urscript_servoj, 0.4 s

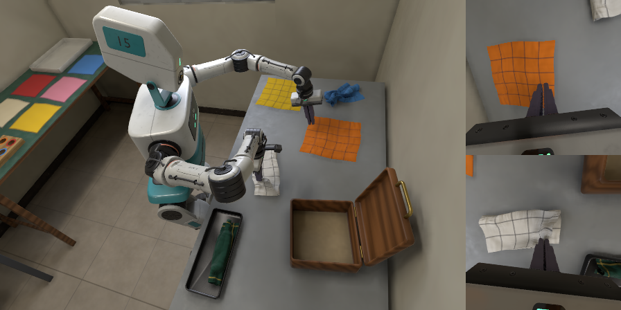R joints 117 35 -123 121 101 -65 95, 370 -143 66, 0 0 -100, -30 -95 0, 2. L joints 90 19 -89 60 84 -79 -66, 643 128 87, 20 -6 -98, -93 29 -21, 4. Torso joints 312. Base. Camera 380 -800 1052, -9 63 -77, 99 -3 -15
servoj([2.0479, 0.6111, -2.1471, 2.1175, 1.7705, -1.1387, 1.6523]) # right
rq_move(251) # right
servoj([1.5689, 0.3327, -1.5543, 1.0404, 1.4745, -1.3870, -1.1605]) # left
rq_move(246) # left
set_torso([0.312])
set_base([0.000, 0.000, 0.0000])

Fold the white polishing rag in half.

servoj([2.0022, 0.6246, -2.2057, 2.1319, 1.6835, -1.0828, 1.6710]) # right
rq_move(255) # right
servoj([1.5711, 0.3327, -1.5534, 1.0403, 1.4755, -1.3891, -1.1608]) # left
rq_move(241) # left
set_torso([0.310])
